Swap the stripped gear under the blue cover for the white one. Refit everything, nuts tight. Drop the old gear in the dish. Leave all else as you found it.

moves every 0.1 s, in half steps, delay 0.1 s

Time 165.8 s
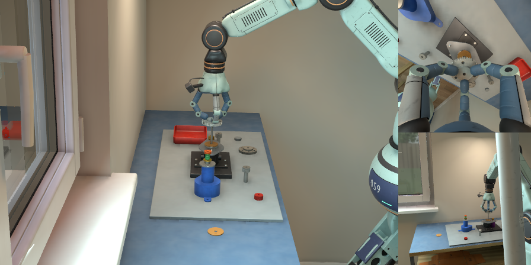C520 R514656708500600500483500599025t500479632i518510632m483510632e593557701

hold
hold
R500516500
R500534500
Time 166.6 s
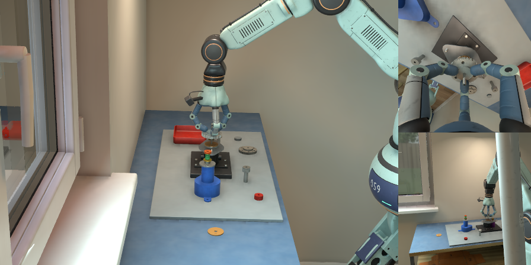C520 R514666708500600500483500599025t500479632i518510632m483510632e590561701

R500530500
R500518500
hold
hold
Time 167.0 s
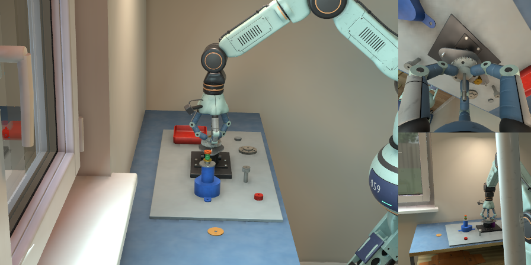C520 R514672708500600500483500599025t500479632i518510633m483510632e587563701

Rt500507496i489495493m510494493
Rt500502499i496498498m504498498
Rt500499500i501500500m499500500
R500502500t500497500i503502500m497502500
Rt500494500i505503500m495503500
R500498500t500490501i509506500m489506500
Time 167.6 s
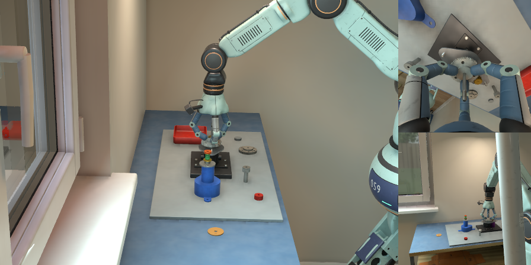C520 R514672708500600500483500599028t500477632i520511633m482511632e587563701

R500480500t500493500m492505500
R500460500t500496500
R500448500
R500444500
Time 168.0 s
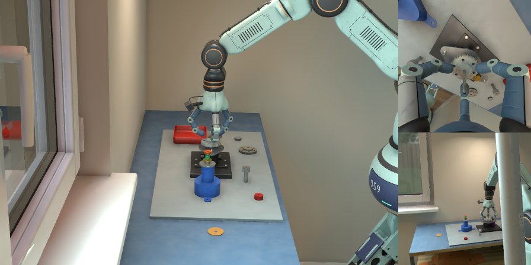C520 R514666708500600500483500599047t500469632i527516633m473516632e590560701

R500446500
R499446498
R500442486
R501444466500502500500
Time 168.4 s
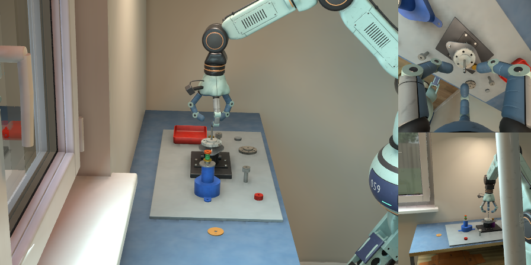C520 R514654708500600500483500599047t500469632i528516633m473516632e594556700

R501466430500506500500
R501492401499506498500
R502512386499506498500
R502522384
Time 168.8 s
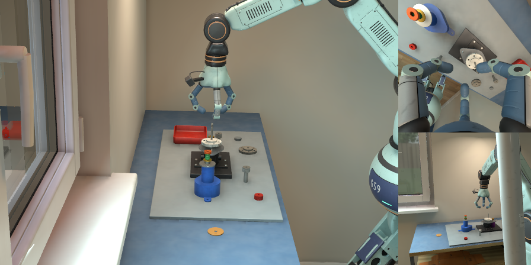C520 R514649691500600500487500599047t500469632i528516633m473516632e595556693

R502526384500504500500
R504526382500506500500
R502526384498506501500
R502526384498504501500
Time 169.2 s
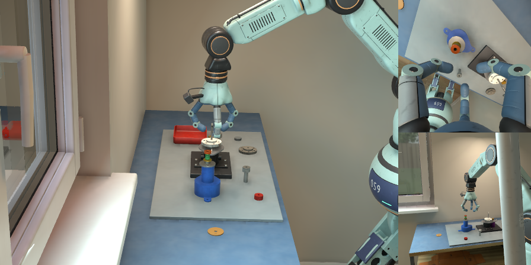C520 R515654666500600501491499600047t500469632i528516633m473516632e593560683

R502526384498504501500
R504528382498506501500
R502528384498506501500
R503528385500506500500
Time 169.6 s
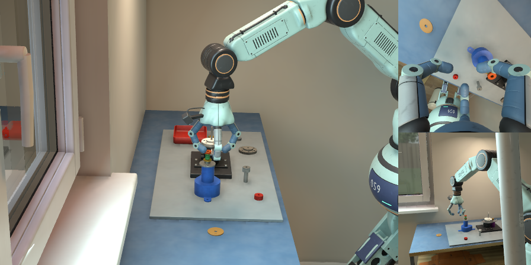C520 R515660641500600501494499600047t500469632i528516633m473516632e589568671

R502536386
R501548394498504501500
R501570415498506501500
R502586438498506501500
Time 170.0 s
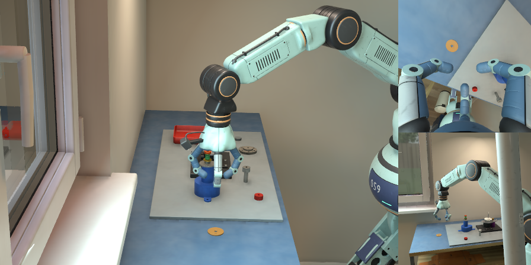C520 R515669617500600501498499600047t500469632i528516633m473516632e586582658

R501578468
R499556488498502501500
R500528500
R500510500
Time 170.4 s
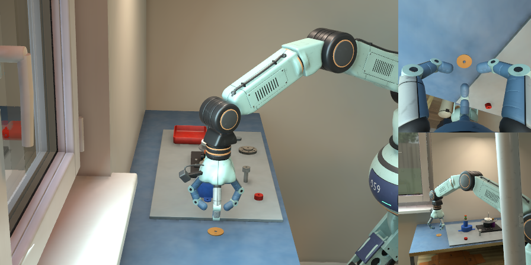C520 R516684611500600501501499600047t500469632i528516633m473516632e584590655

R500500500
hold
R500502500
R500516500
R500534500
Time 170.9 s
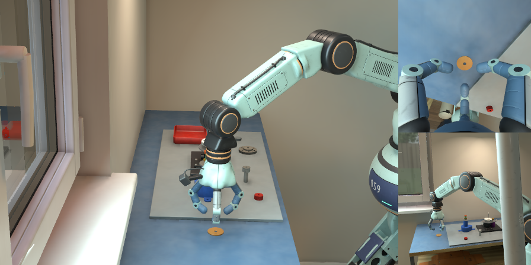C520 R516685611500600500501500600047t500469632i528516633m473516632e583591655

R500544500
R500544500
R500532500
R500522500t500504500i496498500m504497500
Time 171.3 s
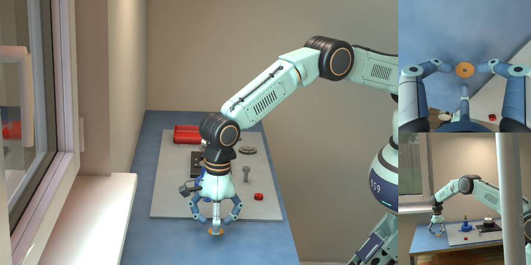C520 R516693611500600500501500600047t500469632i528516633m473516632e582596654

R500512500
R500504500500498500500i496498500m504497500
Rt500506500i496498500m504498500
Ri496498500m504498500
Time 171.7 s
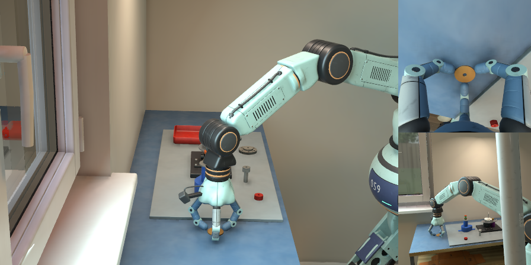C520 R516695611500600500500500600040t500472632i524514632m476513632e582597654

Ri496498500m504498500
Rt500498500i500499500m501500500
Rt500500499i497498498m503498498
R500496500t500502498i496497497m504497497
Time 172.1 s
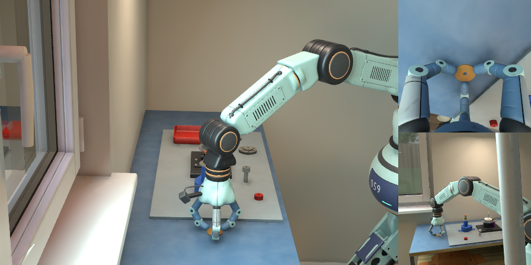C520 R516695611500600500500500600034t500475633i522513633m479512633e582597654

R500490500i495497498m505497498
R500480500t500504499i495497498
R500468500i495497498m506498498
R500442500t500505498i494496497m506497497
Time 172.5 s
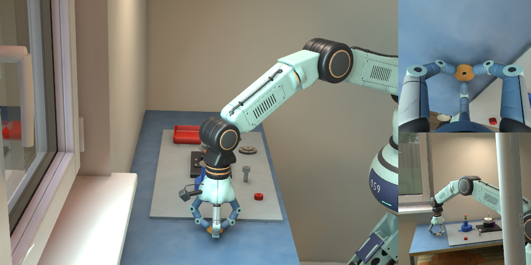C520 R516693611500600500500500600033t500475632i521512632m479511632e582595654

R501418502
R500404507
R499402517
R498414537
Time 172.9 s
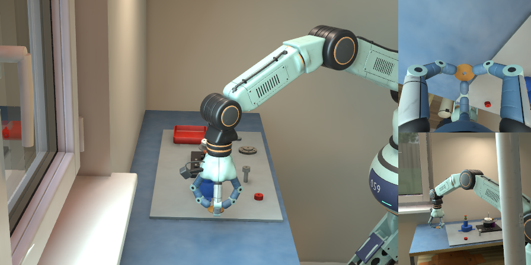C520 R516677611499600500500500600032t500475633i521512632m479511632e585586656

R498430559
R497452579
R499468592
R497482598
